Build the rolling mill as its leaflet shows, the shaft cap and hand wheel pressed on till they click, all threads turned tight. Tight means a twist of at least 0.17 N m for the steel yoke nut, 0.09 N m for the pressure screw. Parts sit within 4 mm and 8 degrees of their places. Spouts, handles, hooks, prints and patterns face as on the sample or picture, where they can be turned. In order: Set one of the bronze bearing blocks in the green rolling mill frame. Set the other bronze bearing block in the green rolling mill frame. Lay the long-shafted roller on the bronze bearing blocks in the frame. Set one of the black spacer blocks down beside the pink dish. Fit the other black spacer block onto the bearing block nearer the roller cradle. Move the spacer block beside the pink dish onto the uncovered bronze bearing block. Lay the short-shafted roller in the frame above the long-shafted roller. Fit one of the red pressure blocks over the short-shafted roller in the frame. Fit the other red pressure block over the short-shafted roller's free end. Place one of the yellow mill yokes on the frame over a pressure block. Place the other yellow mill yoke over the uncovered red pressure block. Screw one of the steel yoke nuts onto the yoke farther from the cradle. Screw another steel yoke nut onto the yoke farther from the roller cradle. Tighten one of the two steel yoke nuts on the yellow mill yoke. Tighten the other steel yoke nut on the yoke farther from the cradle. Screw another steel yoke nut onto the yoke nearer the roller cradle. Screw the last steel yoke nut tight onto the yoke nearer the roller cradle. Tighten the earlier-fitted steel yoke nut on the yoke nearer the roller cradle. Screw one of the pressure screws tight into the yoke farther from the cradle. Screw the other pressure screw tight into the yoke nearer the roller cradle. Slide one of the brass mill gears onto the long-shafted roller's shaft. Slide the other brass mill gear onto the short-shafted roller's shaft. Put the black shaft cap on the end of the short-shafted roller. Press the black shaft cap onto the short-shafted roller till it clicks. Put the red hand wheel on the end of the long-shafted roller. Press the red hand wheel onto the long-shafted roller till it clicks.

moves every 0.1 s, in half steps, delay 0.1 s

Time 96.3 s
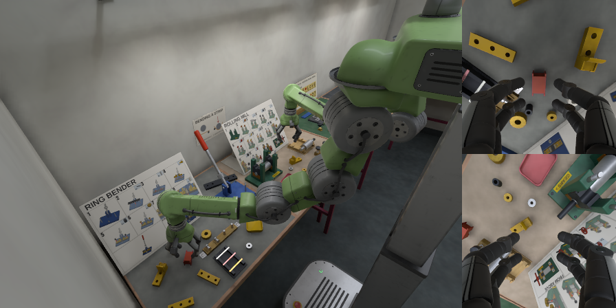C535 R566667518499600499400499507057t519464646i518536646m482536647r482464647e614611457 L445691373500600500400500508043t518529647i518471647m482471647r482529646e522625366

R566522553501536499500
R566522553501536499500
R566526553501536499500
R564526554503534500500
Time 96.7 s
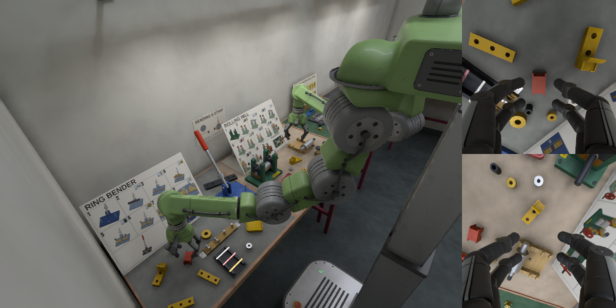C535 R579672529499600499406500533057t519464646i518536646m482536647r482464647e617612462 L445691373500600500400500508043t518529647i518471647m482471647r482529646e522625366

R566530553501534501500
R564532551500534500500
R561534549501534499500
R555536546501532499500
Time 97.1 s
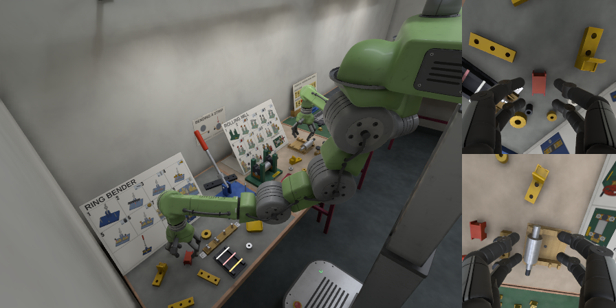C535 R593679541499600499417500556057t519464646i518536646m482536647r482464647e620613469 L445691373500600500400500508043t518529647i518471647m482471647r482529646e522625366

R542536534501522499500
R525530520503514500500
R512518508
hold
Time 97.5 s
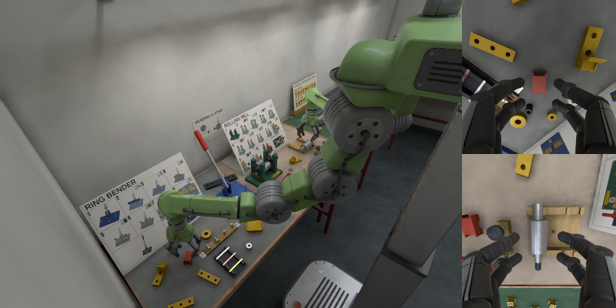C535 R602686548499600499428500570057t519464646i518536646m482536647r482464647e622614475 L445691373500600500400500508043t518529647i518471647m482471647r482529646e522625366

hold
R500498497500500500500
R501498499
R501502499
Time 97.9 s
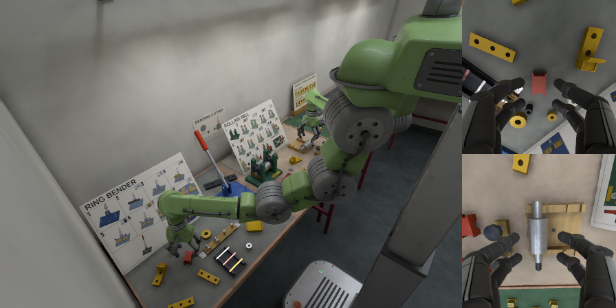C535 R602687549499600500429500570057t519464646i518536646m482536647r482464647e622614475 L445691373500600500400500508043t518529647i518471647m482471647r482529646e522625366

R501516496
R503530494
R503542494499502499500
R501548496
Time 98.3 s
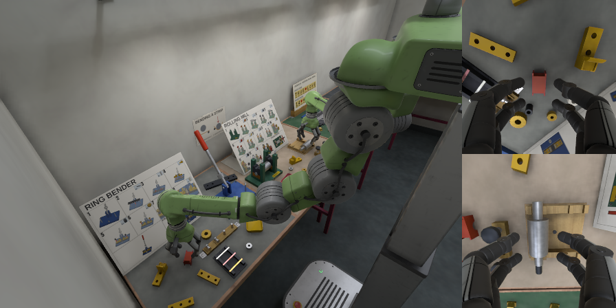C535 R602690548500600500429500570057t519464646i518536646m482536647r482464647e622615475 L445691373500600500400500508043t518529647i518471647m482471647r482529646e522625366

R500544497
R501532499
R501516499
hold
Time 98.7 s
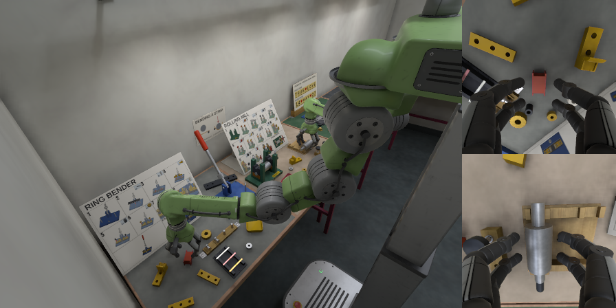C535 R602699548500600499430501571057t519464646i518536646m482536647r482464647e622618476 L445691373500600500400500508043t518529647i518471647m482471647r482529646e522625366

R501500499
hold
Rt500503500i500497500m500497500r500503500
Rt500508500i500492500m500492500r500509500
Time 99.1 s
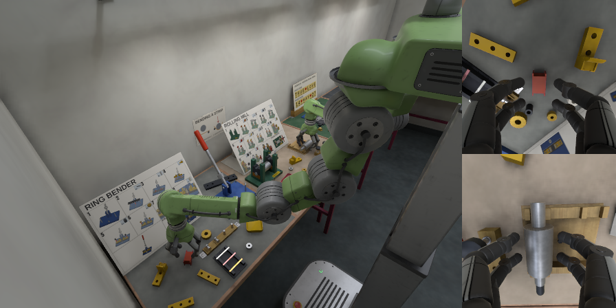C535 R602700548500600499430501571056t519464646i518536646m482536647r482464647e622618476 L445691373500600500400500508043t518529647i518471647m482471647r482529646e522625366

Rt500512500i500488500m500488500r500512500
Rt500512500i500488500m500488500r500512500
Rt500512500i500488500m500488500r500512500
Rt500504499i500493498m500493498r500508498
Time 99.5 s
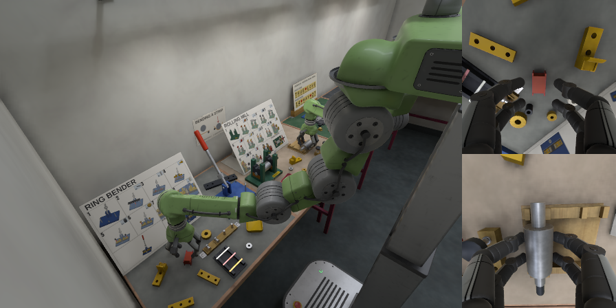C535 R602700548500600499430501571036t519475647i518526647m482526647r482474647e622618476 L445691373500600500400500508043t518529647i518471647m482471647r482529646e522625366

Rt500515494i500477491m500477491r500523491
Rt500525488i500463481m500463481r500537481
R501494499t500528486i500460479m500460479r500539478
R501476499t500527487i500462480r500539479
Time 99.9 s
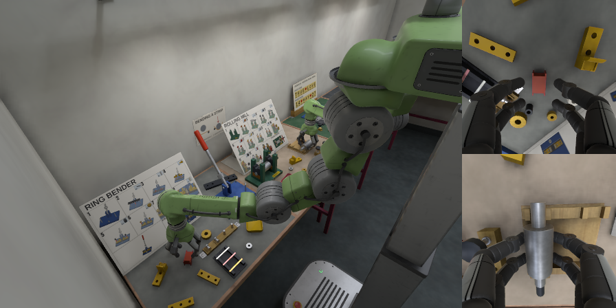C535 R602701548500600499430501571032t519477646i518524646m482524646r482477646e622618476 L445691373500600500400500508043t518529647i518471647m482471647r482529646e522625366

R497454497t500526488r500538480
R484432488
R468420473
R449420455
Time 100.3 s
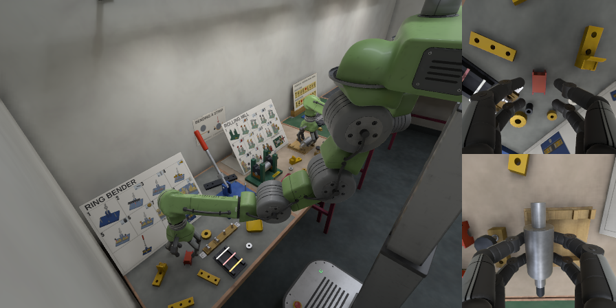C535 R600693546500600499430501571031t519477646i518524646m482524646r482477646e622617474 L445691374500600500400500508043t518529647i518471647m482471647r482529646e522625366

R434426444
R426434439
R423438436
R423442436
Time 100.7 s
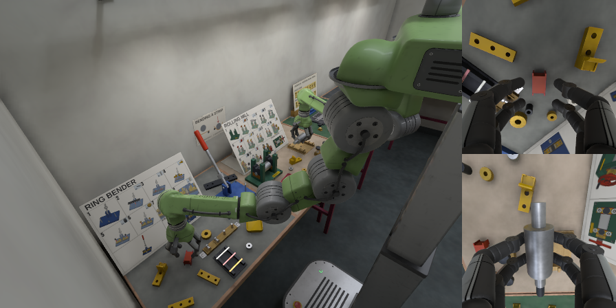C535 R586679535500600500430500571031t519477646i518524646m482524646r482477646e619613465 L445691373500600500400500508043t518529647i518471647m482471647r482529646e522625366

R423444436
R421446435
R421448432
R420450431
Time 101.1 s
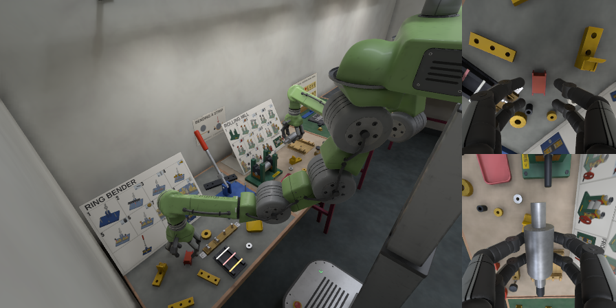C535 R570669521500600500430500571031t519477646i518524646m482524646r482477646e615608459 L445691373500600500400500508043t518529647i518471647m482471647r482529646e522625366

R420452431
R418454432
R418458432
R418462432
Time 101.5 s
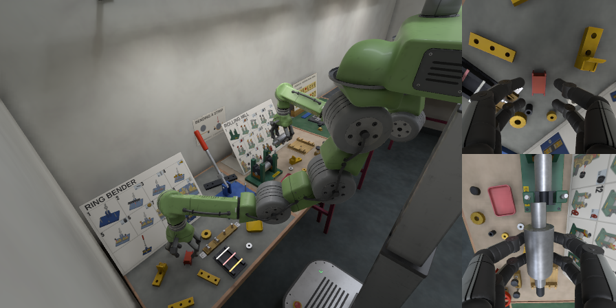C535 R552661507500600500430501571031t519477646i518524646m482524646r482477646e610604455 L445691373500600500400500508043t518529647i518471647m482471647r482529646e522625366

R418470432
R423486434500498503500
R431502439
R458516461
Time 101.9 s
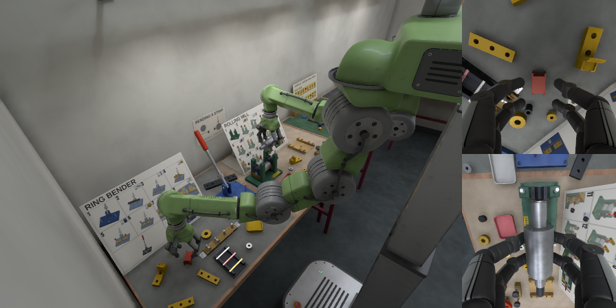C535 R535658493500600500429500570031t519477646i518524646m482524646r482477646e602600453 L445691373500600500400500508043t518529647i518471647m482471647r482529646e522625366

R479524481
R497516494
hold
hold
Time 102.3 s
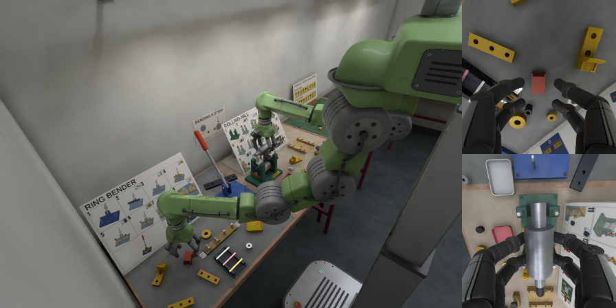C535 R530663489500600500429500570031t519477646i518524646m482524646r482477646e598601452 L445691373500600500400500508043t518529647i518471647m482471647r482529646e522625366

R504492498500500500500
hold
hold
R504512501
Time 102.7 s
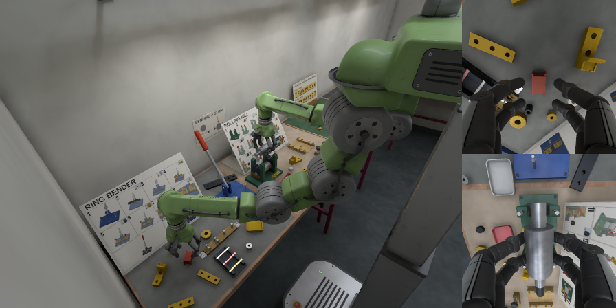C535 R530663489500600500429500570031t519477646i518524646m482524646r482477646e598601452 L445691373500600500400500508043t518529647i518471647m482471647r482529646e522625366

R507532501500500503500
R508552500
R506556500
R503546500
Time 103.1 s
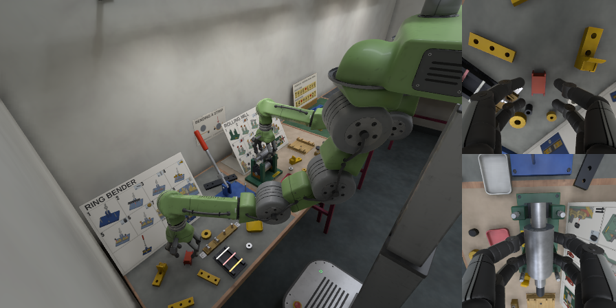C535 R530673489499600499429500570031t519477646i518524646m482524646r482477646e599605452 L445691373500600500400500508043t518529647i518471647m482471647r482529646e522625366

R501526499
R501506499
R504496498
hold
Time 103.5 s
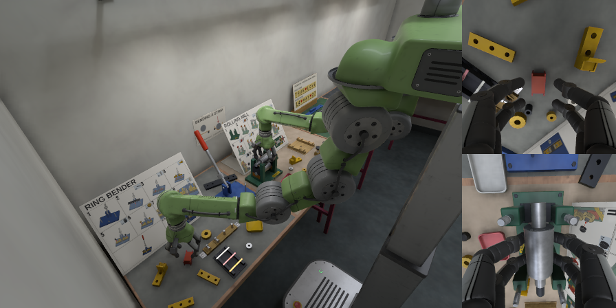C535 R530679489499600500429500570031t519477646i518524646m482524646r482477646e598608452 L444691373500600500400500508043t518529647i518471647m482471647r482529646e522625366

hold
R503504500
R501514499
R504510498
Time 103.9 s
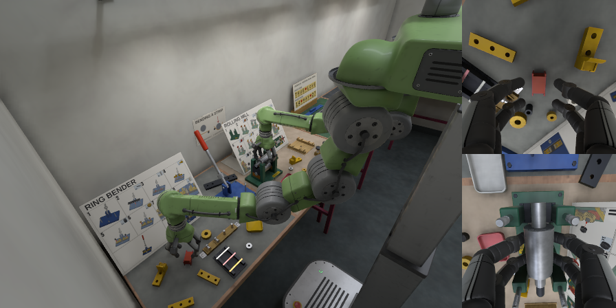C535 R530681489499600499429500570031t519477646i518524646m482524646r482477646e599608452 L445691373500600500400500508043t518529647i518471647m482471647r482529646e522625366

R503496500
hold
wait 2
R503498500t500520492i500470487m500470487r500530487
Rt500507498i500489497m500489497r500511497
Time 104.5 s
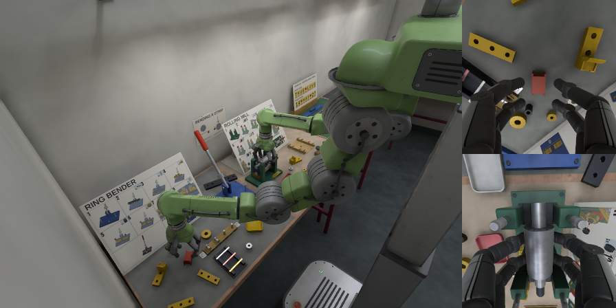C535 R530682489499600500429500570031t519477646i518524646m482524646r482477646e598609452 L445691373500600500400500508043t518529647i518471647m482471647r482529646e522625366

Rt500499500i500501500m500501500r500499500
Rt500499500i500501500m500501500
Rt500499500i500501500m500501500r500499500
Rt500499500i500501500m500501500r500499500
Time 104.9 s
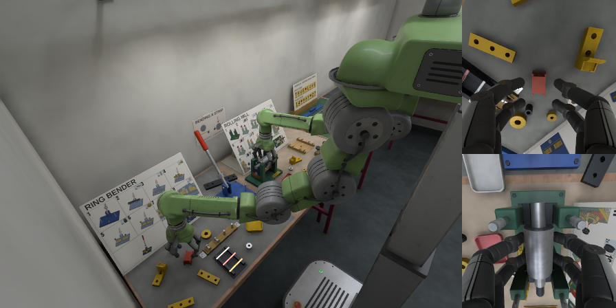C535 R530682489499600500429499570036t519474646i518526646m482526646r482474647e598609452 L445691373500600500400500508043t518529647i518471647m482471647r482529646e522625366

Rt500495500i500505500m500505500r500494500
Rt500491500i500509500m500509500r500491500
Rt500493500i500507500m500507500
Ri500504500m500504500r500496500
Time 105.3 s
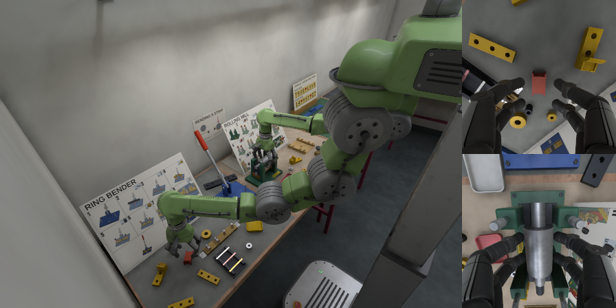C535 R530682489499600500429499570046t519469646i518531646m482531646r482469647e598609452 L445691373500600500400500508043t518529647i518471647m482471647r482529646e522625366

R504496498i500501500m500501500 L503498500
R504480498 L504510504
R503458500 L506522505500502500500
R504430501 L506532505
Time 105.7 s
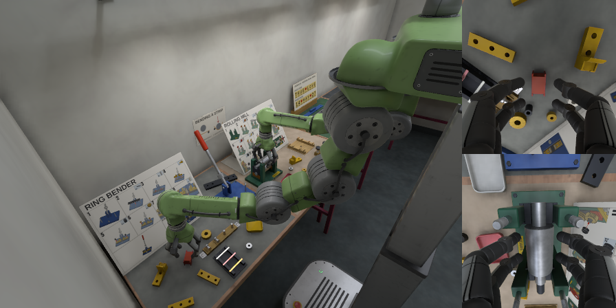C535 R530680489499600500429499570053t519466646i518534646m482534646r482466647e598608452 L445692373500600500400500508043t518529647i518471647m482471647r482529646e522625366

R511410502 L504534501
R529404510 L504532498
R550410522e526482502 L503524500e497500500
R573428533499500499500e535506503 L503512500e496500502
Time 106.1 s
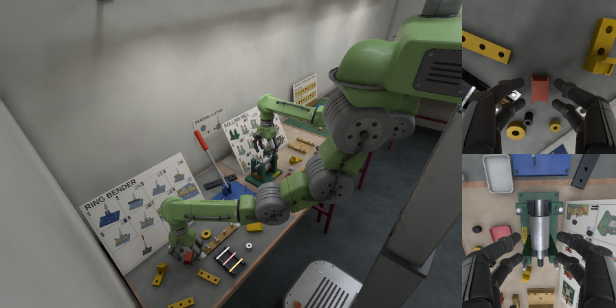C535 R533664490498600500429499570053t519466646i518534646m482534646r482466647e601602451 L445700374500600500400500509043t518529647i518470647m482471647r482529646e522627367

R591450538 Le499502501
R601472542
R605486543
R606500541
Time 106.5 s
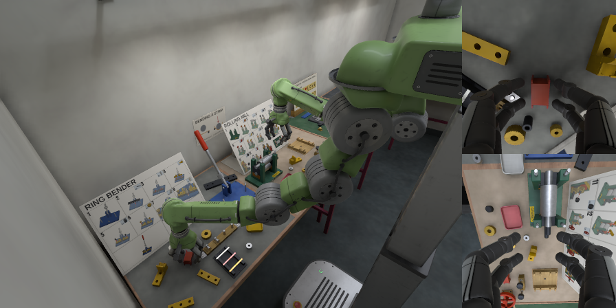C535 R550652498498600500429499570053t519466646i518534646m482534646r482466647e611602451 L445701374500600500400500509043t518529647i518470647m482471647r482529646e522627367

R606510541
R606518539500498497500
R603524536
R586524528
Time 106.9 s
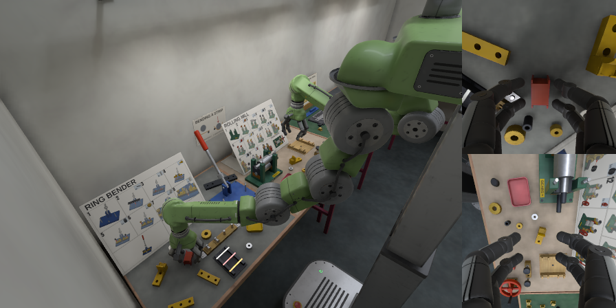C535 R571654506498600499428499570053t519466646i518534646m482534646r482466647e621606448 L445701374500600500400500509043t518529647i518470647m482471647r482529646e521627367

R564520519501500499500
R534510510
R513504504
hold
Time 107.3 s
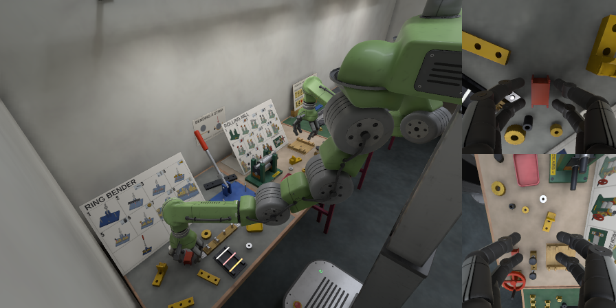C535 R585658511499600500428500570053t519466646i518534646m482534646r482466647e625609446 L445701374500600500400500509043t518529647i518470647m482471647r482529646e521627367

hold
Rt500502500i500497500m500497500r500503500 Lt500497500i500503500m500503500r500497500
Rr500504499 Lt500492500i500509500m500509500r500492500
Rt500510498i500486497m500486497r500515497 Lt500488500i500512500m500512500r500488500
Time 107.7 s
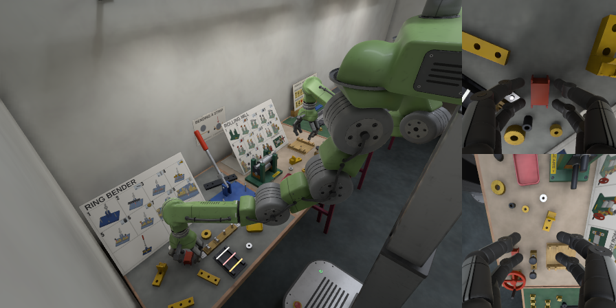C535 R585658511499600500428500570052t519466646i518534646m482534646r482466647e625609446 L445701374500600500400500509042t518529647i518471647m482471647r482529646e521627367

Rt500503500i500497500m500497500r500503500 Lt500489500i500512500m500511500r500488500
Rt500508499i500489498m500489498r500511498 Lt500495499i500508498m500508498r500493498
Rt500498501i500504501m500504501r500495501 Lt500489495i500518492m500518492r500483493
Ri500504501m500504501 Lt500481491i500529485m500529485r500472486
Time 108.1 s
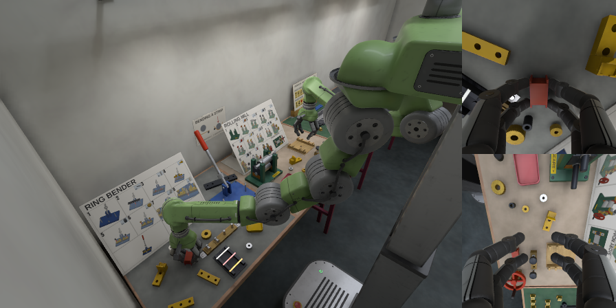C535 R585658511499600500428500570038t519472646i518526645m482526645r482475646e625609446 L445701374500600500400500509024t518519647i518480647m482480647r482520647e521627367

Lt500480490i500529485m500529485r500471485
R504502498 L501494501
R513516501 L503478503
R527532503e507532495 L507460507500498500500e501496501
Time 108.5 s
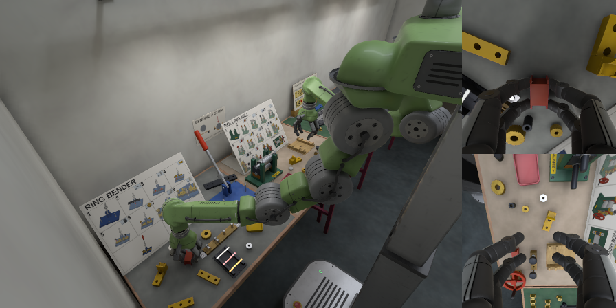C535 R585658511499600500428500570043t519471646i518529646m482529646r482471646e625609446 L445701374500600500400500509021t518519646i518482646m482482646r482519646e521627367

R546554507 L521442525500494500500r500472486
R561570510 L537432545500488500500
R575576513500498500500 L549432565500484500500
R584574512 L557442574500482500500
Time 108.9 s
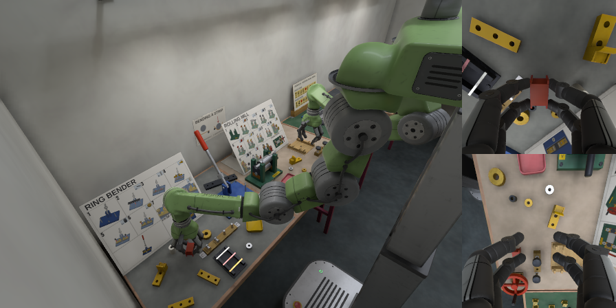C535 R593669512499600500428500570043t519471646i518530646m482529646r482470646e628616444 L449691379499600500400499504021t518519646i518482646m482482646r482519646e526627368

R590566512 L560450580499482499500
R593556515 L560456580500482497500
R595544515 L560460580501480499500
R591536514501498499500 L561464581501480499500
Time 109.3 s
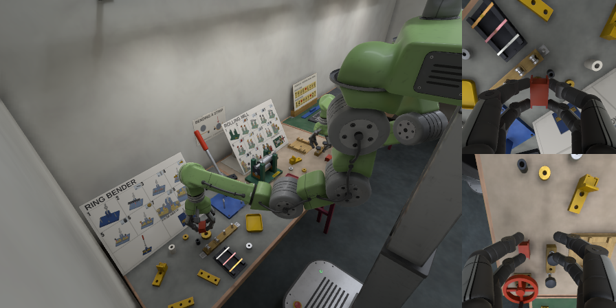C535 R612683515499600499428500569043t519471646i518530646m482529646r482470646e631623441 L461680395499600499400499491021t518519645i518482646m482482646r482519646e534627372

R567530510 L562466583501480499500
R540528507 L562468583501480499500
R517516502 L561468584501480499500
L561470584501480499500
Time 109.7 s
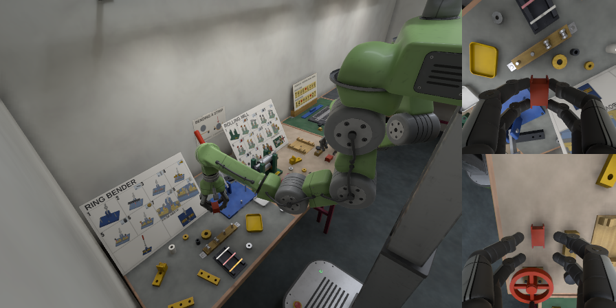C535 R626690518499600499427500568043t519471646i518530646m482529646r482470646e633626441 L473673413499600500403499477021t518519645i518482646m482482646r482519646e540626376

R501498499503500500500 L561470581501480499500
L561472581500482500500
L561472581500482500500
L562474583501480499500
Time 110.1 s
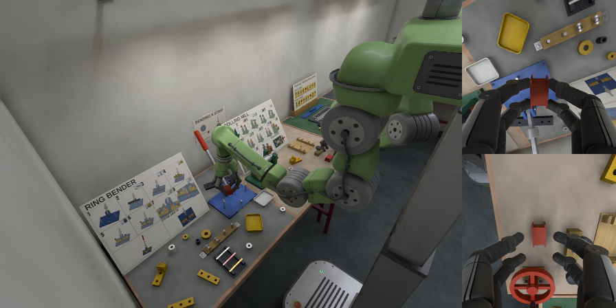C535 R627691518500600500427499568043t519471646i518530646m482529646r482470646e633626441 L486667431499600500407499463021t518519645i518482646m482482646r482519646e542625382

L562474583501480499500
L562476583501480499500e503480544
Re499504501 L561478581501480499500e506476544
L561478581501480499500e506476546
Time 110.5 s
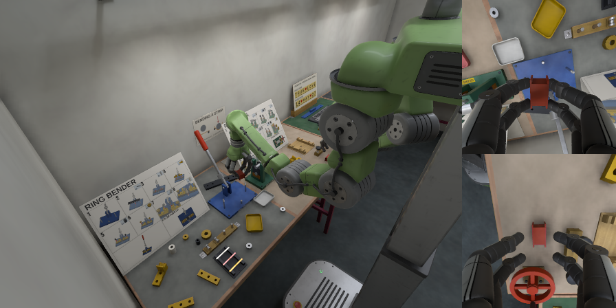C535 R627691518500600500427500568043t519471646i518530646m482529646r482470646e633626441 L499662449499600499414499449021t518519645i518482646m482482646r482519646e543623390

L561482581501480499500e508478551
R500498497 L561482581503480500500
L561488578503482500500
L555494573501482499500
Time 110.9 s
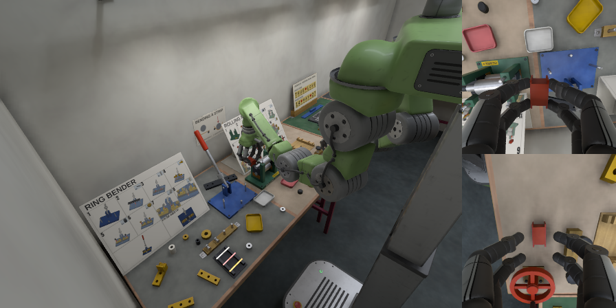C535 R627691518500600500427499568043t519471646i518530646m482529646r482470646e633626441 L512658467500600499422499437021t518519645i518482646m482482646r482519646e545618401

L540504554501486499500
L524512530501492501500
L512510511
hold
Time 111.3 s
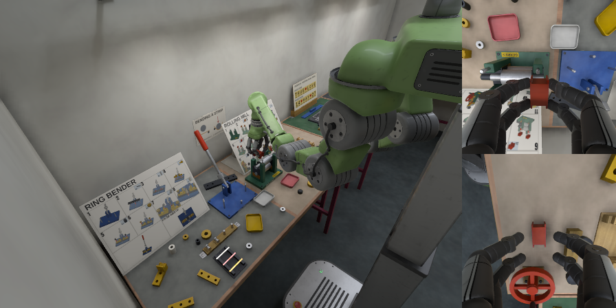C535 R627691518500600500427500568043t519471646i518530646m482529646r482470646e633626441 L521660480500600499429499429021t518519645i518482646m482482646r482519646e547617410

L498496496
L498496496501500499500
hold
L499498499
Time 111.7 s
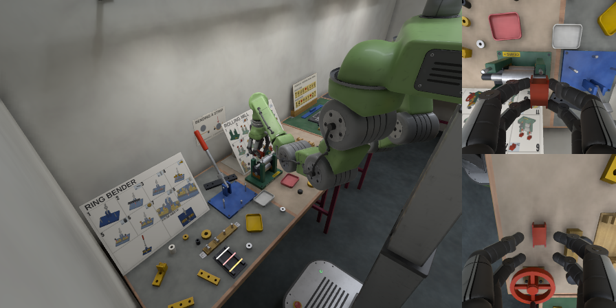C535 R627691518500600500427499568043t519471646i518530646m482529646r482470646e633626441 L522660480500600500429500429021t518519645i518482646m482482646r482519646e547617410

hold
R498498496
hold
R498498496
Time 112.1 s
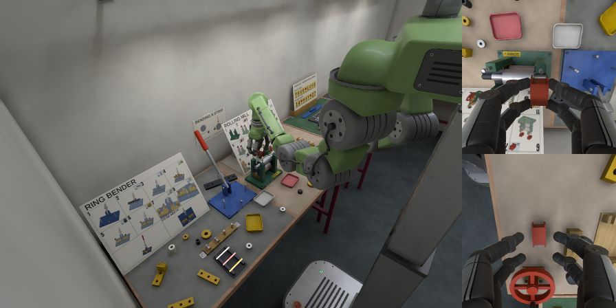C535 R627691518500600500427500568043t519471646i518530646m482529646r482470646e633626441 L522660480500600500429500429021t518519645i518482646m482482646r482519646e547617410

hold
hold
L497514497
L493532496500502500500
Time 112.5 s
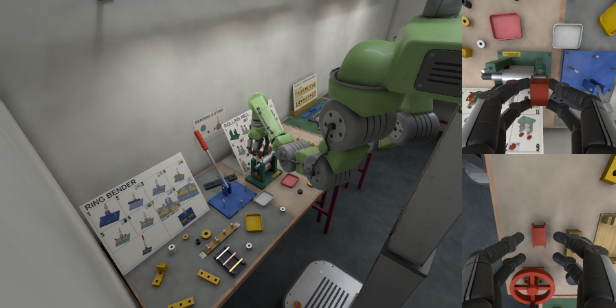C535 R626691518500600500427499568043t519471646i518530646m482529646r482470646e633626440 L522660480500600500429500429021t518519645i518482646m482482646r482519646e547617410

L494538495
L498534496
L500532497
L501530499
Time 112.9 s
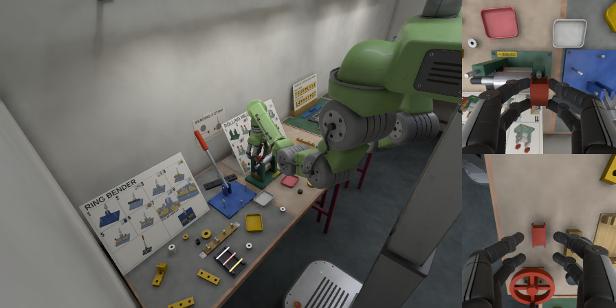C535 R626691518500600500427500568043t519471646i518530646m482529646r482470646e633626440 L521668480500600499429500430021t518519645i518482646m482482646r482519646e547621409

L500526497
L501522496
L501512496
hold
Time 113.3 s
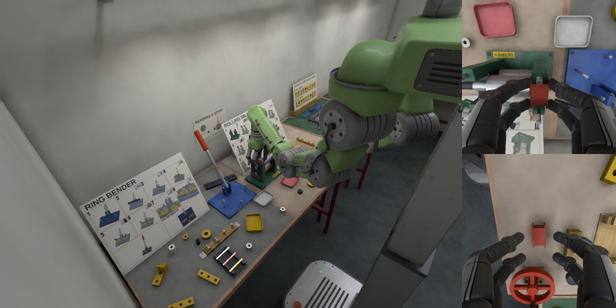C535 R626691518500600500427499568043t519471646i518530646m482529646r482470646e633626440 L521674480500600499429500430021t518519645i518482646m482482646r482519646e547623408

hold
L500498497
hold
Lt500490496i500515494m500515494r500485494
L500498497t500501500i500501500m500501500r500499500
Li500499500m500499500r500501500
Lt500501500i500499500m500499500r500501500
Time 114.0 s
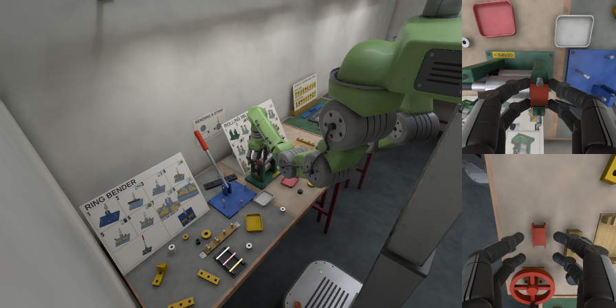C535 R626691518500600500427499568043t519471646i518530646m482529646r482470646e633626440 L521674480500600500429500430024t518521646i518481646m482481646r482521646e547623408

Lt500501500i500498500m500498500r500501500
Lt500502500i500498500m500498500r500502500
Lt500506500i500493500m500493500r500505500
Li500494500
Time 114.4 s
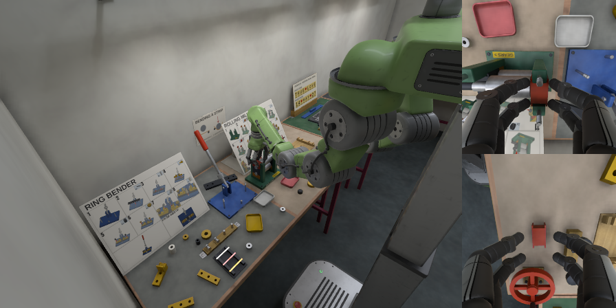C535 R626691518500600500427499568043t519471646i518530646m482529646r482470646e633626440 L521674480500600500429500430028t518523646i518478646m482479646r482523646e547623408

Lr500504500
hold
R500506497 L500490497
R498518496499500499500 L500472497
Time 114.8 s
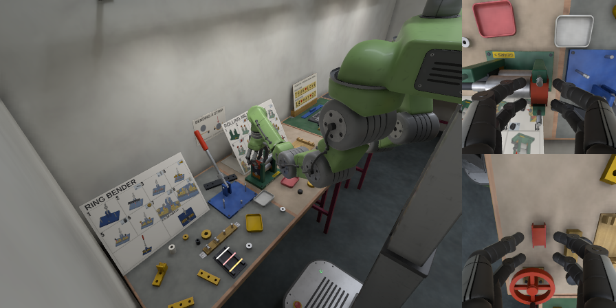C535 R626691518500600500427499568043t519471646i518530646m482529646r482470646e633626440 L521674480500600499429500430039t518527646i518473646m482473646r482527646e547623408

R498528496 L498454490
R500534497 L494440480500498500500
R500534497 L483444460500496500500
R501530496 L471460432500496500500
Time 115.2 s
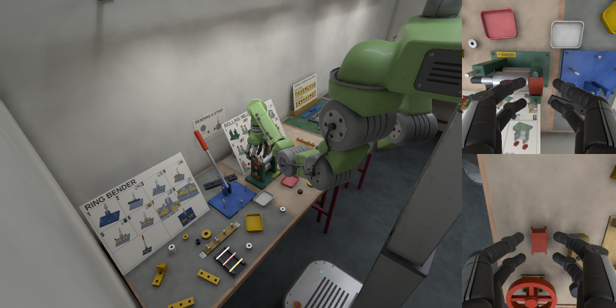C535 R626698518500600499427501568043t519471646i518530646m482529646r482470646e633628441 L520664478500600500429500429039t518527646i518473646m482473646r482527646e547621408

R500518497 L461480409500494500500
R498506496 L457496400500492500500
L460504408499492499500
L468506426497494500500
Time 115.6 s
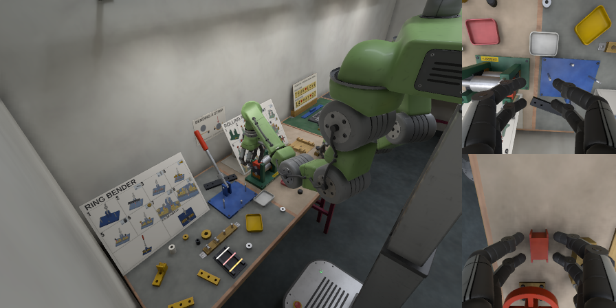C535 R626702517500600499427500568043t519471646i518530646m482529646r482470646e633629441 L512661459500600501433501426039t518527646i518473646m482473646r482527646e547622396

L478506453
L491504478
hold
Re500502500 Le501484499
